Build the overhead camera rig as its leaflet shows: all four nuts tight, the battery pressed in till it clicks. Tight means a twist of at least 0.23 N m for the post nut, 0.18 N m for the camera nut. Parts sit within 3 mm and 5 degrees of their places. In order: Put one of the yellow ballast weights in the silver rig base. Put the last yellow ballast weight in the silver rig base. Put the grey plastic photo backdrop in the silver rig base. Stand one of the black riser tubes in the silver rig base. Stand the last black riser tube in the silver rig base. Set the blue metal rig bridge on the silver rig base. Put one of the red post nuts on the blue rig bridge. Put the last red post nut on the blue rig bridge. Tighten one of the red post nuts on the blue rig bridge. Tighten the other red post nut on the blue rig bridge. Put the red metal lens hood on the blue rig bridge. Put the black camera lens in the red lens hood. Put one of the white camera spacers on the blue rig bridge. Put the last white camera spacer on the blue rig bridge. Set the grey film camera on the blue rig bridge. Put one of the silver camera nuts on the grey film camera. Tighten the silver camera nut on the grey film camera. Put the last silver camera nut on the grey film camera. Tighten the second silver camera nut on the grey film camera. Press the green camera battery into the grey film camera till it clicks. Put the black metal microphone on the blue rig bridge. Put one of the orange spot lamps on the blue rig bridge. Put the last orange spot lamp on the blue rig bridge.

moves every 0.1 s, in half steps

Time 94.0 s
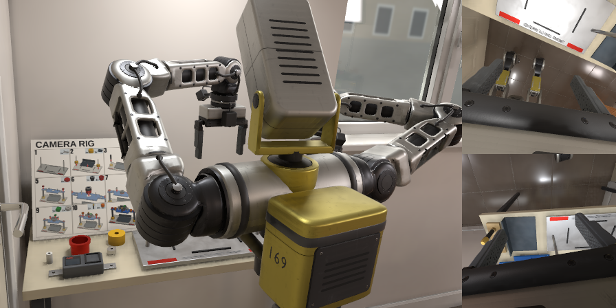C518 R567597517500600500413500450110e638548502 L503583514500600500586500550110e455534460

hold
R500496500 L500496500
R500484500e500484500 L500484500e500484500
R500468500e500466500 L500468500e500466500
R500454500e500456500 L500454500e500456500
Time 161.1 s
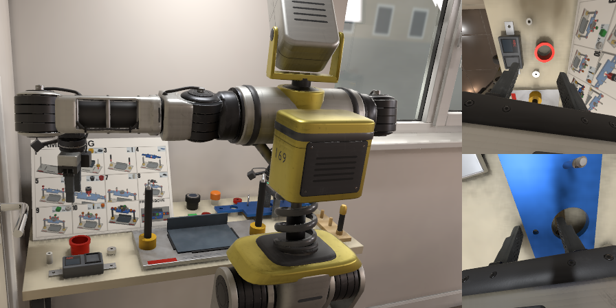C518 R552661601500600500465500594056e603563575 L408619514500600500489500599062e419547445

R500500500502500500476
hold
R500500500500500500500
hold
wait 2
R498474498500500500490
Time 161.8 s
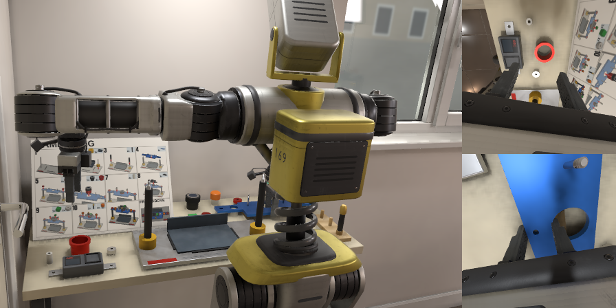C518 R552662601500600500465500594038e603563575 L408619514500600500489500599062e419547445

R496444494e510458507
R483416485
R476398471
R472392467
R472394467
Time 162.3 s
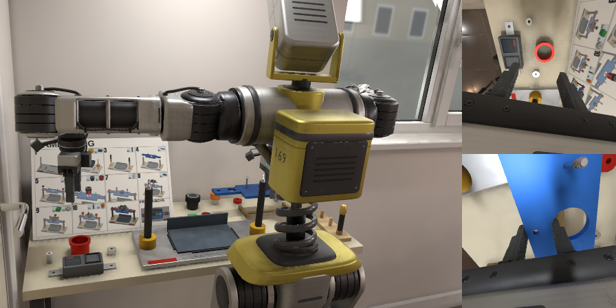C518 R548640595500600500465500594038e607548576 L408619514500600500489500599062e419547445

R472396465
R470396466
R468400460
R461408452e488446495
R451424439e470454498
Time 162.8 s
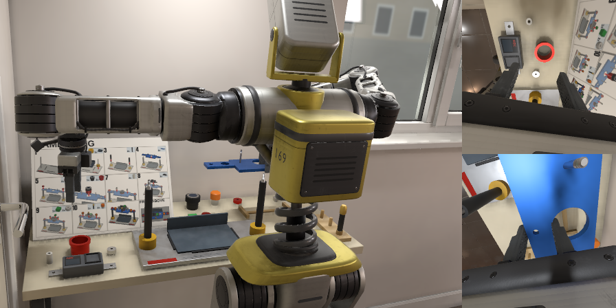C518 R539614584500600500465500594038e607534575 L408619514500600500489500599062e419547445

R444444427e454464498
R438466419
R435484415
R433492415
R433496413
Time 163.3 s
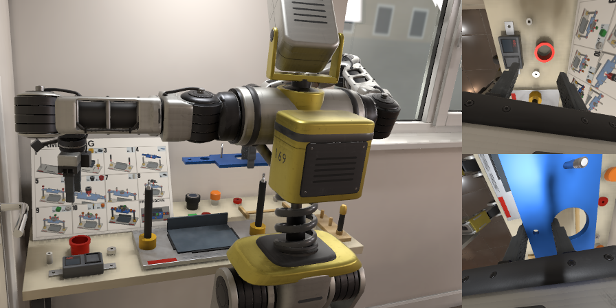C518 R523606562501600500465500594038e590529575 L408619514500600500489500599062e419548445

R433496413
R433498413
R433498413e413494475
R437496417e418494470
R448494433e432498472
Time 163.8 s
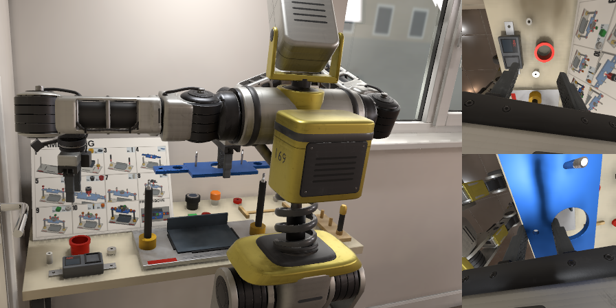C518 R505606538501600500465500594038e566528569 L408619514500600500489500599062e419547445

R463496452e453498477
R481498475
hold
hold
hold
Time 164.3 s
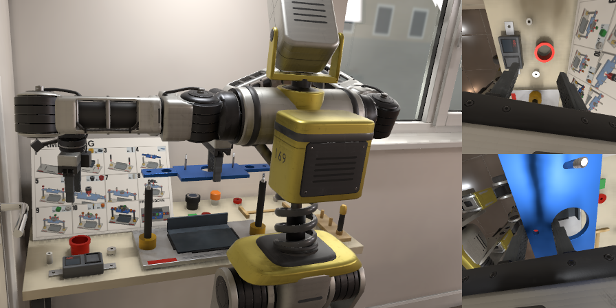C518 R500606531501600500465500594038e559528566 L408619514500600500489500599062e419547445

R502508500502500502500
R502518500
R502518502
R500516502
R500514500
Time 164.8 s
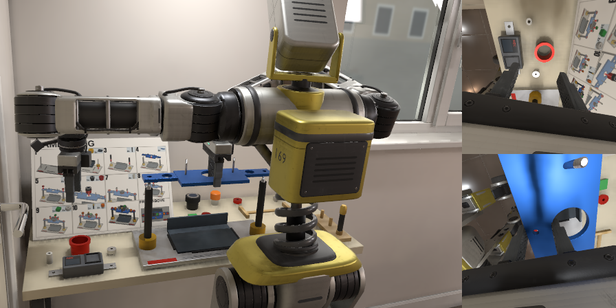C518 R500610531500600500465500594038e559530566 L408619514500600500489500599062e419547445

R500514500
R500514500
R500516500
R500514500
R500512500
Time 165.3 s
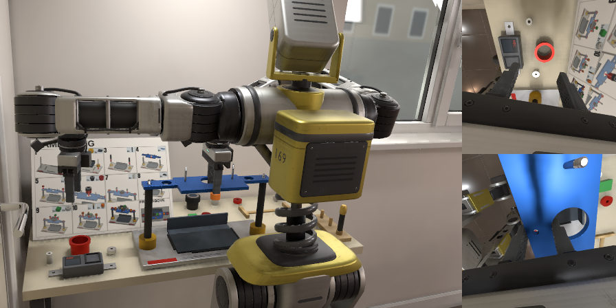C518 R500615531500600500465500593038e558533566 L408619514500600500489500599062e419547445

hold
hold
hold
R500502500500500500515
R500502500500500500513
R500502500
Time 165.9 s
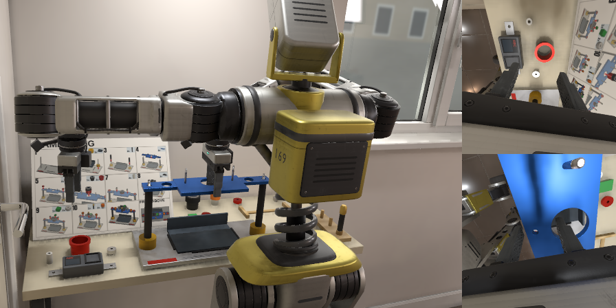C518 R500616531500600500465500594052e557534566 L408619514500600500489500599062e419547445

hold
R500490500 L511502509
R500468500 L529506524500498500500
R510456497 L552510541500496500503
R524460491 L569514558500492500500
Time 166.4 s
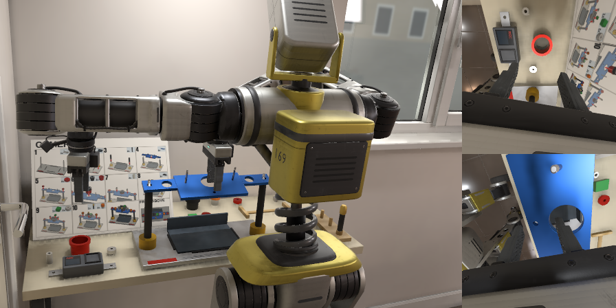C518 R501611531500600501465499594051e559531566 L414621519500600500488500599065e418547450

R545466480 L580518566500492500494e490492579
R568470470 L584518568500492500500e495492584
R582474465 L584518568500492500500e501498590
R588474463 L584518568500492500500e507502594
R578474466 L582518568502492500497e513502593
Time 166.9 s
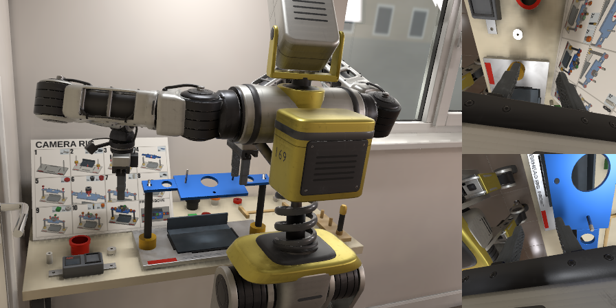C518 R520602523499600501464499593051e570522569 L437626538499600499480501598059e417546474

R561482475498500498500 L582518568502490498500
R537488484 L582516568500490498500
R516496493 L584518570500492500500
R504500498 L582520570502492500497
L582522568502492500500
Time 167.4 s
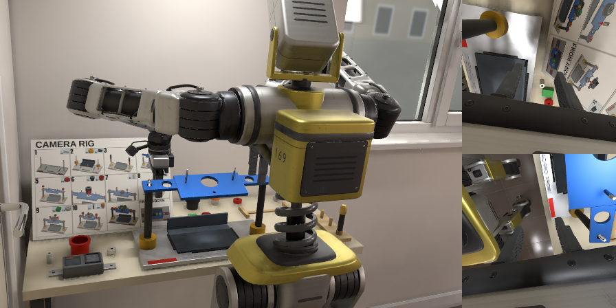C518 R529599520500600500465500593051e575519569 L459631557500600500471500596053e426550500

L580526566502492500500
L578534564500492500500e564522579
L575544562500492500500
L573554560502492500500
L569560556502492500496
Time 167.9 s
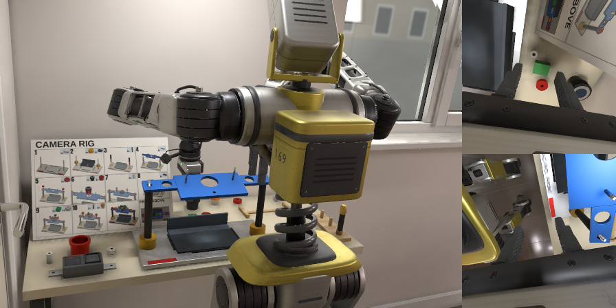C518 R529599520500600500464500593051e575520569 L481642575500600499464501593053e444558521

L567562554502492500500
L559556549502492500500
L544544538502494500500
L525528525
L509512512
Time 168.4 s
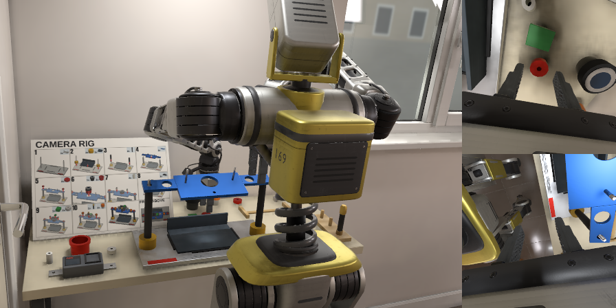C518 R529599520500600500464500593051e575520569 L495655587500600500458500591049e464569529

hold
hold
hold
hold
L500504500500506500500
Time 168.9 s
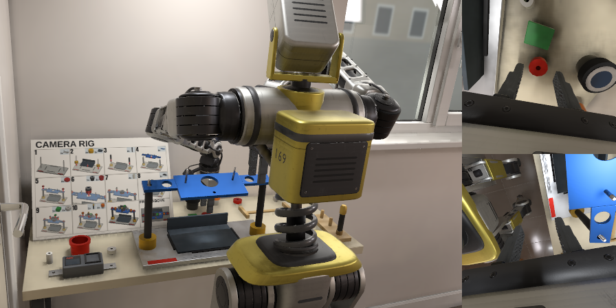C518 R529599520500600500464500593051e575520569 L495656587500600500458500591049e464569530

L500506498500516500500
L502512498500524500500
L502518500500528500500
L502528500500520500500
L500534500500508500500
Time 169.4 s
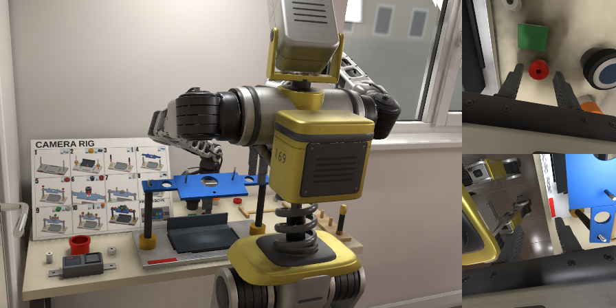C518 R529599520500600500464500593051e575520569 L495660587500600500476500597049e466572529

L500524500
hold
L500500500
L500500500500500500475
hold
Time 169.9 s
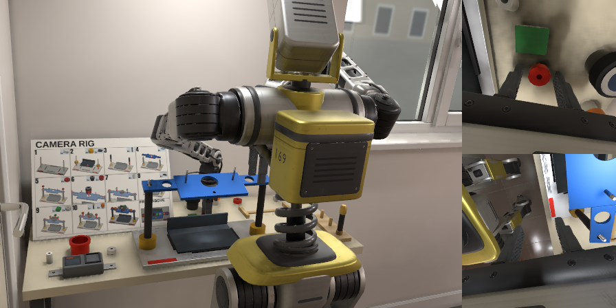C518 R529599520500600500464500593051e575520569 L495663587500600500477500597047e468574529

hold
hold
hold
hold
L498474498500498500490
L496446494500496500500
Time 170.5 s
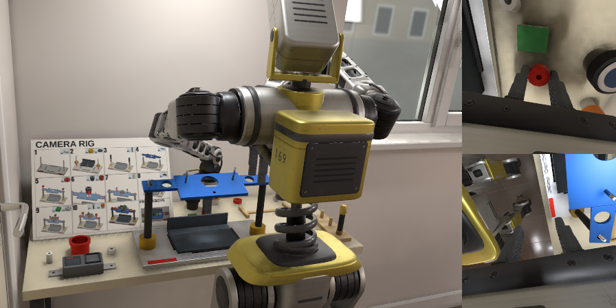C518 R529599520500600500464500593051e575520569 L495659587500600500476500597032e466573529

L489424487500492500500
L485410477498486500500
L480402471498484500500
L480400469498482500500
L480400471498482500500
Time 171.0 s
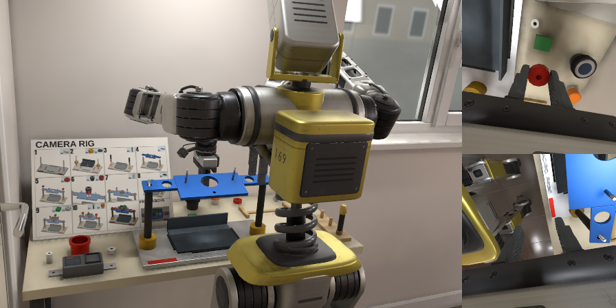C518 R529599520500600500464500593051e575520569 L490634580500600500463500593032e451557526

L480400471500484500500e455436474
L478402469498482500500e459438474
L476406465498482500500e462444470
L467416454498482500500
L459428440500480500500
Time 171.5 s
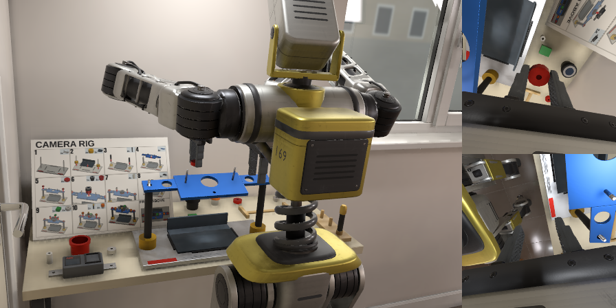C518 R529599520500600500465500593051e575519570 L483609569500600501448499585032e439541517

L450452429500480498500
L446472419498480498500
L441488415498482500500
L439496413498482500500
L439500411498482500500
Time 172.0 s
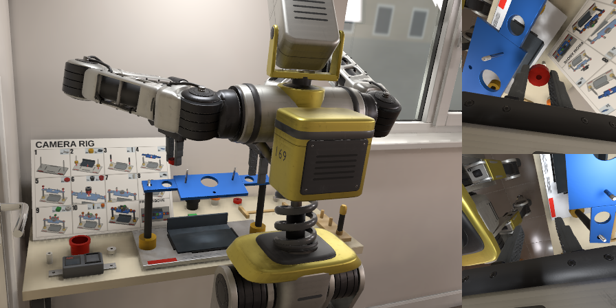C518 R529599520500600500464500593051e575519570 L468603546500600501433500574032e423538494

L441502411498484500500
L441502413498484500500
L443500417498484500500
L454500432498486500500
L467502452498490500500
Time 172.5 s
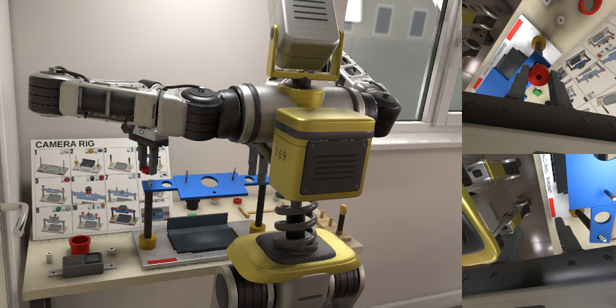C518 R529599520500600500464500593051e575519570 L454603525501600500423500564032e416541465

L483502475
L494500492500498502500
hold
L500500502500500500500
L502502504
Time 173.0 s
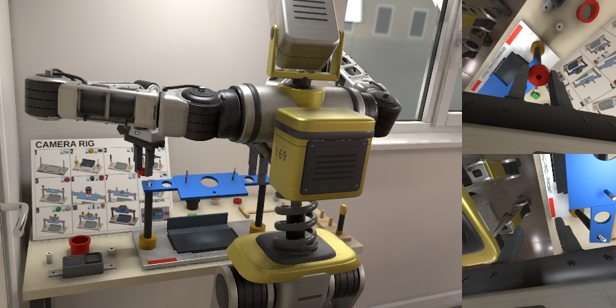C518 R529599520500600500464500593051e575519570 L452603523500600500422500563032e416542460

L511508513
L519514523
L515518519
L507520510502500498500
L502518502502500498500
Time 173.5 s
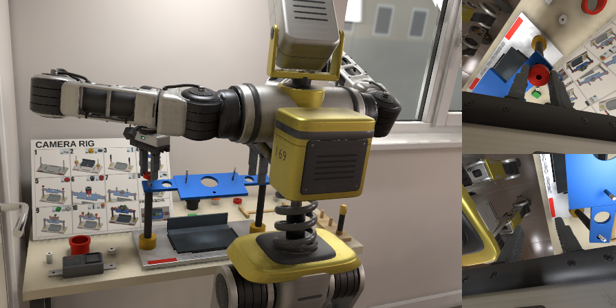C518 R529599520500600500464500593051e575519570 L455607527501600500422500563032e416543466

L500516500
L500516500
L500516500
L500510500
hold
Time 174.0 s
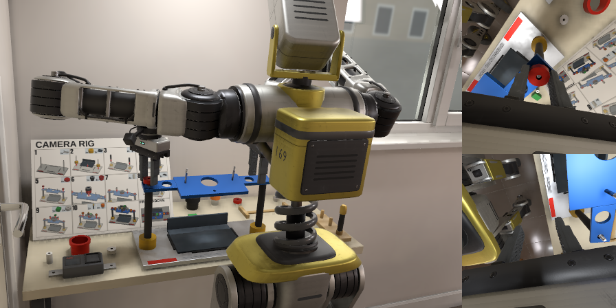C518 R529599520500600500464500593051e575519570 L455610527501600500423500563032e416544467

hold
hold
R499500524500492498500
R499500552502484498500
R498500578502478496500
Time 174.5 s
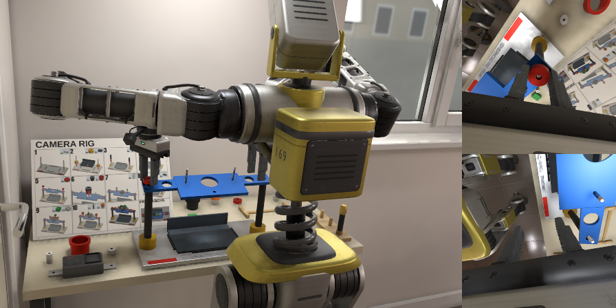C518 R529599527501600501457500590051e578520571 L455610527501600500423500563032e416544467

R495500594504472494500
R496500602504468494500
R498500604504468494500
R498500604506468494500
R496500604506468494500e518504503
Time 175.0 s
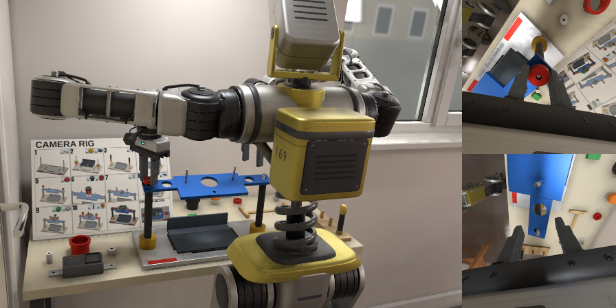C518 R527600555507600505432501574051e589524574 L455610527501600500423500563032e416544467

R496500604506468494500
R496500606508468496500
R494500604508468496500
R494502604508468496500
R495512600508468496500
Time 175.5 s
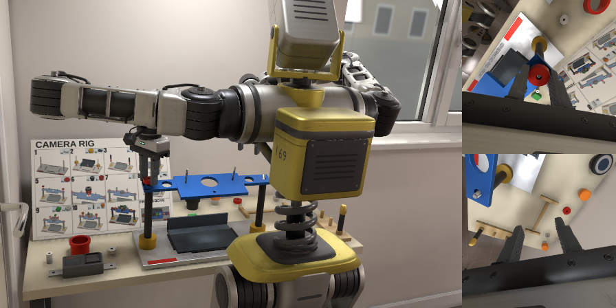C518 R526600582508599513415500553051e591527575 L455610527501600501423500563032e416544467

R495526592508468498503
R494542582508466498500
R494556572508466498496
R493572562508466498500e482540505
R495586552510466499500e482544505
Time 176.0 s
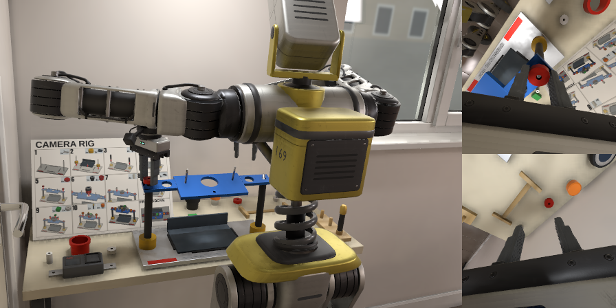C518 R524615605506597522402501521050e588536577 L455610527501600501423500563032e416544467

R495592546510468499500
R492594544508468500500
R492596542508468502500
R492594542508468502503
R492592542508468502500
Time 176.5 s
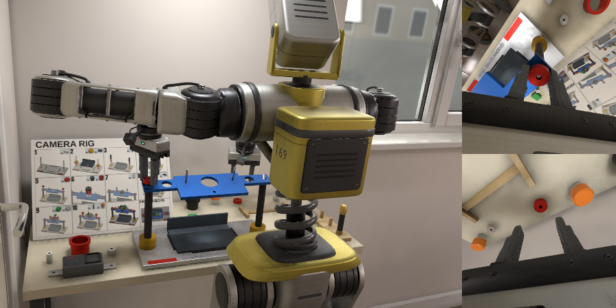C518 R523640618498595530400501492053e583552576 L455610527501600500423500563032e416543467

R492588540508470502496
R494572530506474502500
R493552520504482502500
R495528510504490502500
hold
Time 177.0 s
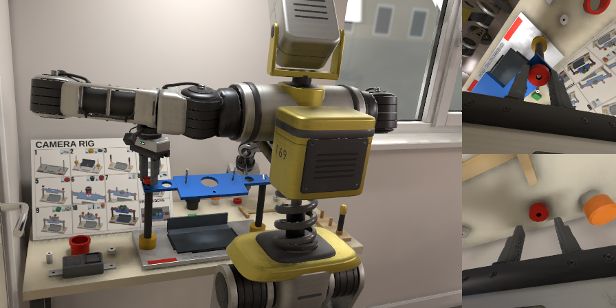C518 R522655624492594533403501475049e578565573 L455610527501600501423500563032e416543467

R498500500500500502500
hold
hold
hold
R498504498500506500500
R498510498500512500500
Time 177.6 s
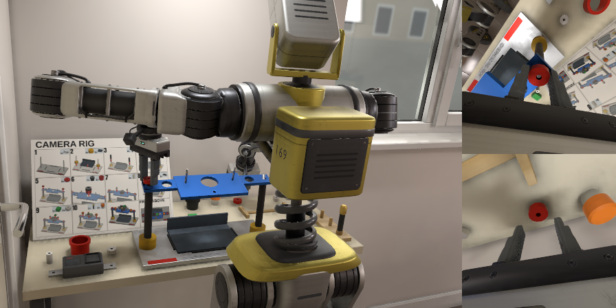C518 R522655624492594533403500477049e578565573 L455610527501600501423500563032e416543467

R498520498500516500500
R500526498500518500500
R500530498
R500528500500504500500
R498516500
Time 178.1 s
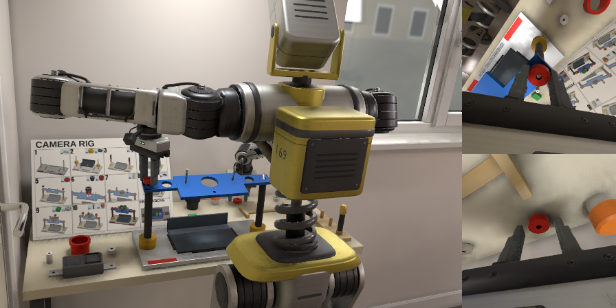C518 R522662624496594534401500488049e573571569 L455610527501600500423500563032e416543467

hold
hold
R500502500500500500476
hold
hold
hold
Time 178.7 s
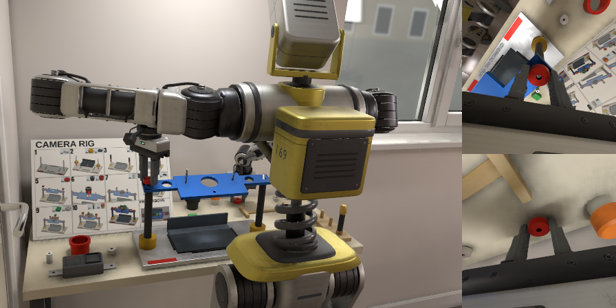C518 R522662623496594534401500488033e573571569 L455610527501600501423500563032e416543467

hold
hold
R500476498500500500490e523482517 Le500512498
R503450490e538458530
R511432473500504500500
R516422455500508500500
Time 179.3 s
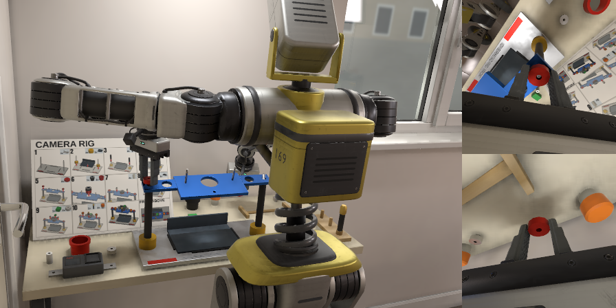C518 R523651619496594535401500489033e580563574 L455610527501600501423500563032e416545466

R519418445498510498500
R521416443498512498500
R521418439498512500500
R519422435498510500500
R518426429498510498500
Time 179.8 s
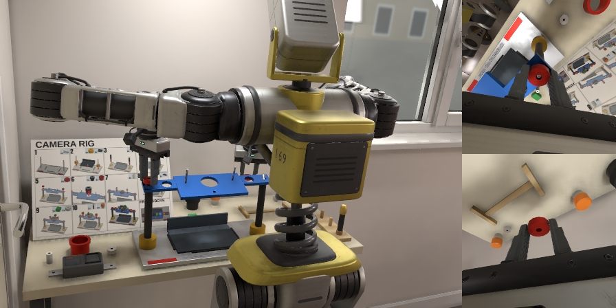C518 R528631604499594534400499498033e592545577 L455610527501600501423500563032e416545467

R518430423500510498500
R518438419500512500500
R517444415498512500500
R515448411498510498500e502460494
R515452409500510498500
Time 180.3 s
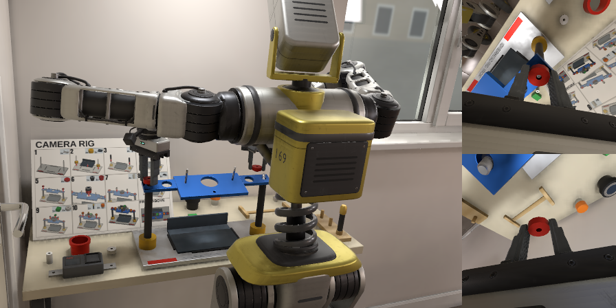C518 R534612579503594534400500509033e597533576 L455610527501600500423500563032e416545467

R515452407500510500500
R515454411498510500500
R512462429498508498500
R507474450500506498500
R503488474
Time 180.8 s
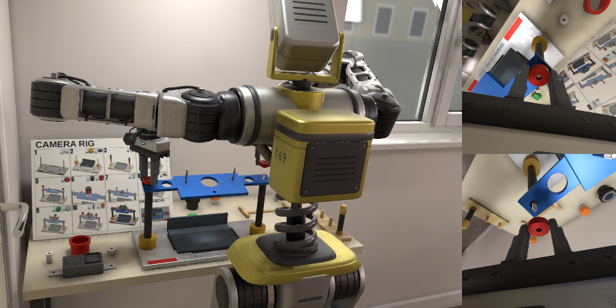C518 R537602561505594534401500515033e594526575 L455610527501600500423500563032e416544467

hold
R500500500
hold
R500502500
R500512494498500500500
R499522488
